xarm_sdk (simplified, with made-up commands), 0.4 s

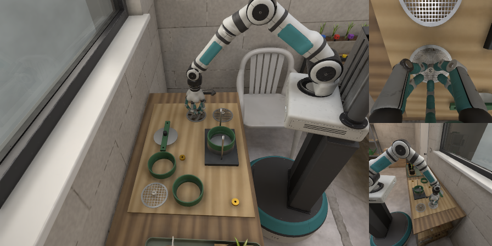R 611 29 52, 0 0 -100, 62 78 0, 33, tips 0 -25 147, 23 -8 147, 15 19 146, -14 20 146, -23 -7 146. Base. Camera 299 939 903, 28 -65 -70, -94 -33 -6
arm.set_servo_cartesian([610.7, 29.4, 52.2, -179.9, -0.1, 141.5])
arm.set_gripper_position(177)
arm.move_thumb(0.0, -24.6, 146.6)
arm.move_index(23.3, -7.6, 146.6)
arm.move_middle(14.5, 19.3, 146.1)
arm.move_ring(-14.2, 20.0, 146.5)
arm.move_little(-22.8, -7.4, 146.2)
base.move(0.0, 0.0, 0.0)

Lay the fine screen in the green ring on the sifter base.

arm.set_servo_cartesian([611.1, 30.1, 31.0, -179.9, -0.1, 141.5])
arm.set_gripper_position(179)
arm.move_thumb(0.0, -24.9, 146.3)
arm.move_index(23.6, -7.4, 147.1)
arm.move_middle(14.6, 19.3, 146.7)
arm.move_ring(-13.9, 20.1, 146.6)
arm.move_little(-22.9, -7.8, 146.5)
